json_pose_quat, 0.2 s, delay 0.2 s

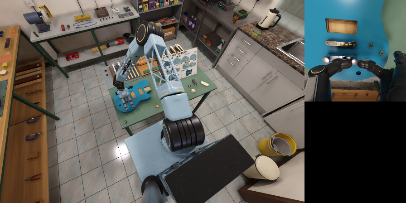R 665 116 77, -3 0 -100, -100 1 3, 13, tips 0 -21 158, 30 113 166, 0 16 160, -30 116 164. Camera -2 173 1118, 43 -23 -87, -48 -88 0
{"arm": {"position": [0.665, 0.116, 0.077], "rotation": [0.012, 0.702, -0.712, -0.011], "gripper": 0.013, "thumb": [0.000, -0.021, 0.158], "index": [0.030, 0.113, 0.166], "middle": [0.000, 0.016, 0.160], "ring": [-0.030, 0.116, 0.164]}}

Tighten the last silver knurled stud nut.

{"arm": {"position": [0.666, 0.117, 0.077], "rotation": [0.006, 0.390, -0.921, -0.015], "gripper": 0.000, "thumb": [0.000, -0.020, 0.157], "index": [0.030, 0.111, 0.167], "middle": [0.000, 0.014, 0.159], "ring": [-0.030, 0.112, 0.167]}}
